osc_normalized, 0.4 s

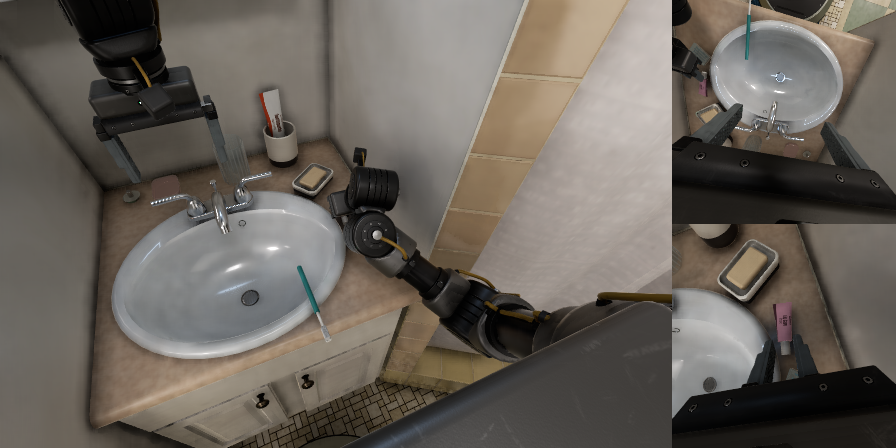R 594 -248 54, 57 -4 -82, -7 -100 0, 26. L 552 41 311, 0 0 -100, 0 100 0, 110. Head -22 50. Camera 122 -29 616, 60 -24 -77, -37 -93 0

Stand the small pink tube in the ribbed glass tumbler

[0.016, -0.012, -0.125, 0.001, 0.004, 0.009, 0.53, 0.000, 0.000, 0.000, 0.000, 0.000, 0.000, -1.00, 0.000, 0.000]
